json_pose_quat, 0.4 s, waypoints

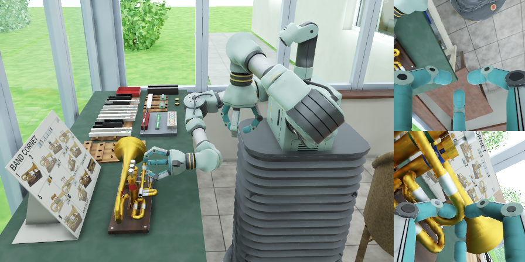R 587 114 120, 100 8 -2, 8 -84 54, 15, tips 0 -14 131, 13 8 132, -14 10 132. L 284 278 318, 0 0 -100, -98 -17 0, 26, tips 0 21 133, 18 -10 133, -18 -10 133. Base. Camera 423 1146 735, -2 -90 -43, -100 2 0
{"right": {"position": [0.587, 0.114, 0.120], "rotation": [0.170, 0.677, 0.227, 0.679], "gripper": 0.015, "thumb": [0.000, -0.014, 0.131], "index": [0.013, 0.008, 0.132], "middle": [-0.014, 0.010, 0.132]}, "left": {"position": [0.284, 0.278, 0.318], "rotation": [0.001, 0.766, -0.642, -0.001], "gripper": 0.026, "thumb": [0.000, 0.021, 0.133], "index": [0.018, -0.010, 0.133], "middle": [-0.018, -0.010, 0.133]}, "base": [0.000, 0.000, 0.000]}

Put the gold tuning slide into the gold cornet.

{"right": {"position": [0.585, 0.123, 0.120], "rotation": [0.167, 0.677, 0.227, 0.680], "gripper": 0.000, "thumb": [0.000, -0.011, 0.130], "index": [0.009, 0.004, 0.129], "middle": [-0.008, 0.001, 0.127]}, "left": {"position": [0.284, 0.279, 0.318], "rotation": [0.002, 0.767, -0.642, -0.001], "gripper": 0.027, "thumb": [0.000, 0.022, 0.134], "index": [0.019, -0.011, 0.134], "middle": [-0.019, -0.011, 0.134]}}
